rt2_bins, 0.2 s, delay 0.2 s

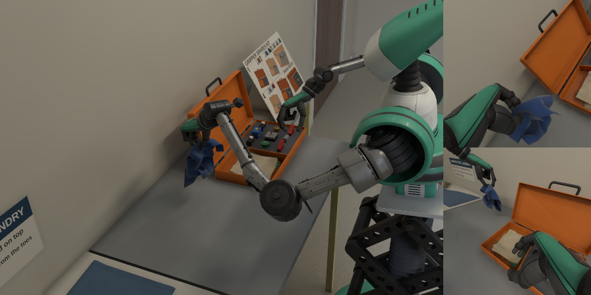R 426 -188 961, -13 48 -87, 96 26 0, 31, tips 15 23 124, 24 69 126, 6 70 126, -10 40 66, -21 39 60. L 631 126 1023, 10 -6 -99, -91 40 -12, 1, tips 16 -41 122, 23 -58 124, 6 -57 123, -10 -43 56, -22 -42 51. Base. Camera -67 1324 1838, 39 -76 -51, -90 -42 -6

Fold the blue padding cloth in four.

0 128 128 128 128 128 128 171 128 128 128 128 128 128 128 128 128 128 128 128 128 128 128 114 125 145 126 127 127 255 128 128 128 128 128 128 128 128 128 128 128 128 128 128 128 128 128 128
